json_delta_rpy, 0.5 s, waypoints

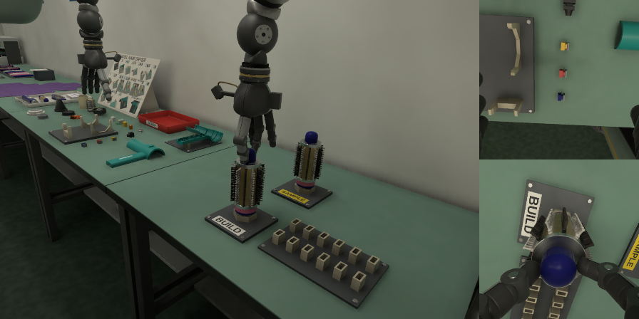R 417 -280 168, -1 0 -100, 94 34 -1, 32, tips 0 -26 145, 23 78 145, 0 23 146, -23 86 142. L 402 437 182, 0 0 -100, 0 -100 0, 126, tips 0 76 145, 23 -74 147, 0 -74 147, -23 -74 147. Base. Camera -48 -697 404, 67 64 -38, 70 -71 4

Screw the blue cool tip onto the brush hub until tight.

{"right": {"position": {"x": -0.6, "y": 0.9, "z": -0.1}, "rotation": {"roll": 0.1, "pitch": -0.4, "yaw": 67.4}, "grip": 0.30, "thumb": {"thumb_x": 0.0, "thumb_y": -3.5, "thumb_z": 0.0}, "index": {"index_x": 0.0, "index_y": 18.0, "index_z": -11.4}, "middle": {"middle_x": 0.0, "middle_y": 2.4, "middle_z": 0.0}, "ring": {"ring_x": 0.0, "ring_y": 12.4, "ring_z": -9.3}}, "left": {"position": {"x": -0.2, "y": -0.2, "z": 0.1}, "rotation": {"roll": 0.0, "pitch": -0.1, "yaw": 0.0}}, "base": {"forward": 0.0, "left": 0.1, "turn_left": 0.0}}
